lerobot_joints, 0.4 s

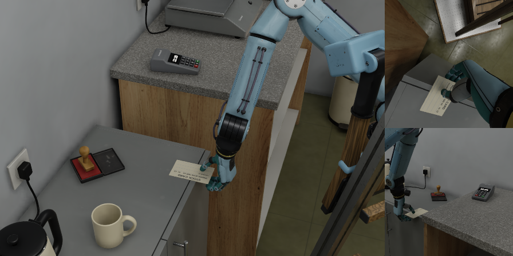R joints -33 51 42 121 -84 36 -78, 477 401 4, 60 44 -67, -54 -40 -74, 30, tips 15 25 124, 21 69 125, 4 70 125, -12 70 122, -27 72 110. Torso joints 619. Camera -557 971 1103, 71 -35 -61, -44 -90 1
{"j1.pos": -33.5, "j2.pos": 50.5, "j3.pos": 41.8, "j4.pos": 121.0, "j5.pos": -83.5, "j6.pos": 35.6, "j7.pos": -78.2, "grip.pos": 31, "thumb_x.pos": 15.0, "thumb_y.pos": 24.6, "thumb_z.pos": 124.1, "index_x.pos": 21.3, "index_y.pos": 69.2, "index_z.pos": 125.1, "middle_x.pos": 4.1, "middle_y.pos": 69.6, "middle_z.pos": 125.3, "ring_x.pos": -12.3, "ring_y.pos": 69.8, "ring_z.pos": 121.8, "little_x.pos": -27.4, "little_y.pos": 71.8, "little_z.pos": 109.6, "t1.pos": 619.5}

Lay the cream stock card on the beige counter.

{"j1.pos": -33.4, "j2.pos": 51.2, "j3.pos": 41.8, "j4.pos": 119.5, "j5.pos": -82.8, "j6.pos": 35.9, "j7.pos": -79.9, "grip.pos": 31, "thumb_x.pos": 15.2, "thumb_y.pos": 24.6, "thumb_z.pos": 123.9, "index_x.pos": 21.3, "index_y.pos": 68.7, "index_z.pos": 125.1, "middle_x.pos": 4.1, "middle_y.pos": 68.6, "middle_z.pos": 125.3, "ring_x.pos": -12.3, "ring_y.pos": 68.3, "ring_z.pos": 121.8, "little_x.pos": -27.4, "little_y.pos": 70.8, "little_z.pos": 109.6, "t1.pos": 619.5}
